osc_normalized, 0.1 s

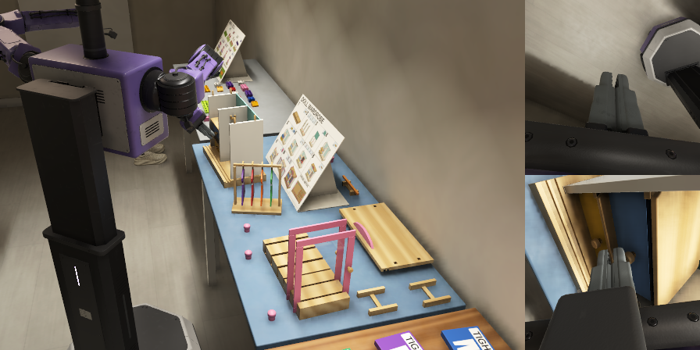R 572 -40 118, 47 -48 -74, 52 -53 67, 4. L 444 370 348, 0 0 -100, -50 -87 0, 4. Base. Camera -1020 -993 962, 80 36 -49, 42 -91 1

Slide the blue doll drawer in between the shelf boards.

[-0.034, 0.037, 0.005, 0.002, -0.001, 0.014, 0.48, 0.000, 0.000, 0.000, 0.000, 0.000, 0.000, 0.85, 0.000, 0.000, 0.000]
